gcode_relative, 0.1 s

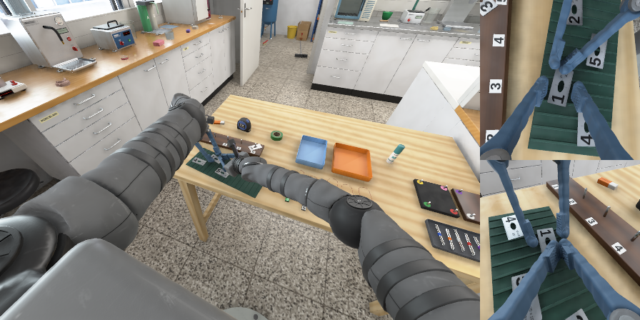R 610 357 25, 44 75 -49, 90 -38 22, 0. L 609 402 23, -5 -52 -85, -100 9 0, 38. Camera 93 34 628, 64 29 -71, 42 -91 0

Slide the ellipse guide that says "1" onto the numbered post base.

T1 G91 G1 X0.1 Y2.6 Z-0.9 A0.0 B0.0 C0.0 S0.4
T2 G91 G1 X0.1 Y-0.1 Z0.0 A0.0 B0.0 C0.0 S38.2
